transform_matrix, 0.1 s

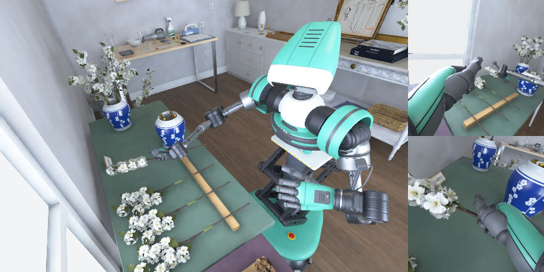R 673 -300 841, 42 -14 -90, -6 -99 13, 0, tips 54 100 77, 22 52 82, 5 50 65, -12 47 62, -29 48 65. L 381 237 1047, 2 -84 -54, -89 24 -39, 0, tips 64 -95 80, 22 -64 95, 5 -66 100, -12 -61 95, -30 -56 82. Base. Camera 781 525 1591, -34 -73 -60, -88 47 -9
right matrix: 0.907 -0.064 0.416 0.673 -0.005 -0.990 -0.141 -0.300 0.420 0.126 -0.899 0.841; gripper: 0.000; thumb: 0.054 0.100 0.077; index: 0.022 0.052 0.082; middle: 0.005 0.050 0.065; ring: -0.012 0.047 0.062; little: -0.029 0.048 0.065
left matrix: -0.460 -0.888 0.017 0.381 -0.488 0.237 -0.840 0.237 0.742 -0.395 -0.543 1.047; gripper: 0.000; thumb: 0.064 -0.095 0.080; index: 0.022 -0.064 0.095; middle: 0.005 -0.066 0.100; ring: -0.012 -0.061 0.095; little: -0.030 -0.056 0.082
base: 0.000 0.000 0.000

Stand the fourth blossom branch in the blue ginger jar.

right matrix: 0.858 0.051 0.511 0.652 0.047 -0.999 0.022 -0.283 0.511 0.005 -0.859 0.888; thumb: 0.055 0.100 0.078; index: 0.022 0.052 0.080; middle: 0.005 0.050 0.063; ring: -0.012 0.047 0.060
left matrix: -0.460 -0.888 0.018 0.381 -0.489 0.237 -0.840 0.237 0.741 -0.395 -0.543 1.047; thumb: 0.065 -0.096 0.080; index: 0.023 -0.064 0.095; middle: 0.005 -0.066 0.101
